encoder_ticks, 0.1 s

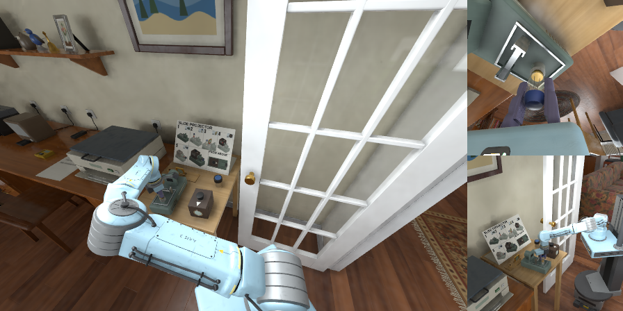R joints 121 -68 115 82 -93 -84 81, 596 269 116, -1 1 -100, -94 -33 1, 26. Torso joints 533. Head -25 39. Camera 17 148 752, 70 -33 -63, -43 -90 0
3429,1276,3359,2985,995,1093,2967,26,533,1759,2495

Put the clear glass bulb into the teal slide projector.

3426,1275,3361,2979,993,1092,3256,21,534,1758,2495
